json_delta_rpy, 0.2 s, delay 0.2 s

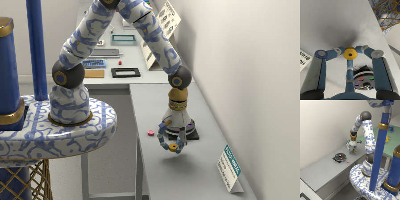R 414 -179 48, 0 0 -100, -36 93 0, 31, tips 0 -23 146, 21 11 146, -21 12 147. Base. Camera 161 -1380 817, 12 89 -44, 99 -12 4

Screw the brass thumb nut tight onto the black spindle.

{"arm": {"position": {"x": 6.9, "y": 27.1, "z": 11.1}, "rotation": {"roll": 0.4, "pitch": -0.2, "yaw": 7.6}, "grip": 0.11}}
